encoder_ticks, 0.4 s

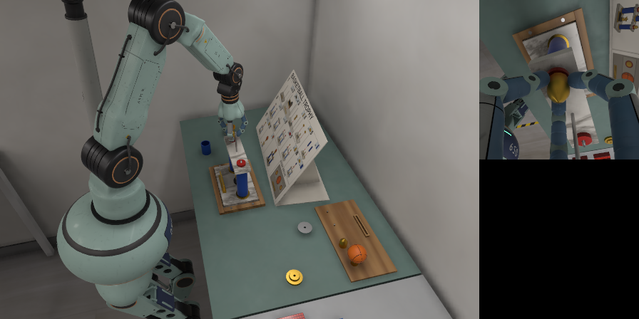R joints -36 22 114 -7 38 90, 349 258 199, 0 0 -100, 65 -76 0, 24, tips 0 -21 145, 16 11 145, -18 10 145. Torso joints 291. Base. Camera 173 -779 1010, 14 73 -66, 97 -22 -4
1642,2303,3349,1972,2478,3074,24,0,-21,145,16,11,145,-18,10,145,291,0,0,2048

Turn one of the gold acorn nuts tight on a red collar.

1636,2238,3326,1982,2566,3066,33,0,-25,146,22,14,145,-22,12,145,291,0,0,2048
